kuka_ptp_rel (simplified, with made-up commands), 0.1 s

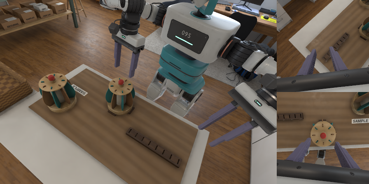R joints 107 25 -82 93 -78 101 68, 464 -81 257, 9 1 -100, 4 -100 0, 80. L joints 98 80 -72 115 -84 78 11, 482 324 281, 52 -25 -82, -44 -90 0, 44. Torso joints 349. Base. Camera 792 270 656, -53 -41 -75, -70 70 11

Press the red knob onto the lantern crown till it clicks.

R: PTP_REL {A1 2.59, A2 0.53, A3 -0.80, A4 1.20, A5 2.60, A6 -0.16, A7 0.95}
